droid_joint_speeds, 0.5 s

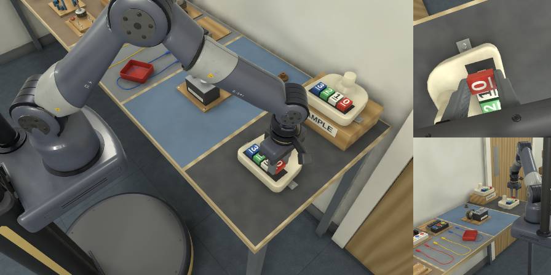R joints 45 55 70 0 55 46, 446 -380 75, 0 0 -100, -100 1 0, 35. Torso joints 545. Base. Camera 40 -649 790, 36 51 -78, 77 -64 -6

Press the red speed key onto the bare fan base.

[0.00, 0.06, 0.01, 0.00, -0.07, 0.00, 1.00, 0.000, 0.000, 0.000, 0.000]
